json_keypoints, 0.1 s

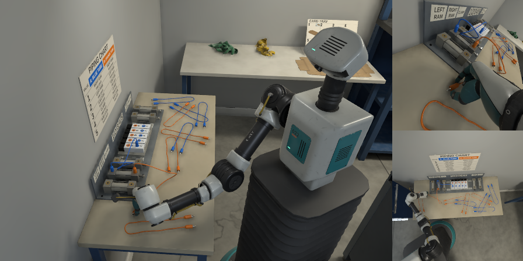R 564 -272 877, 18 -5 -98, -26 -97 0, 14, tips 15 26 124, 16 67 125, 7 43 73, -10 40 65, -22 39 57. Base. Camera 702 500 1864, -36 -70 -61, -89 45 2
{"arm": {"points": [542.9, -265.8, 994.6, 568.8, -255.3, 876.7, 560.0, -287.9, 876.7], "thumb": [14.8, 26.5, 124.3], "index": [15.5, 67.3, 125.4], "middle": [6.6, 43.2, 72.8], "ring": [-9.7, 39.8, 64.6], "little": [-21.6, 39.3, 57.5]}, "base": [0.0, 0.0, 0.000]}

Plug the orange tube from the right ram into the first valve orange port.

{"arm": {"points": [542.5, -265.7, 996.7, 568.5, -255.2, 878.8, 559.6, -287.8, 878.8], "thumb": [15.1, 26.8, 124.4], "index": [15.4, 67.1, 125.4], "middle": [6.6, 43.3, 74.4], "ring": [-9.6, 39.9, 65.8], "little": [-21.6, 39.3, 58.8]}}
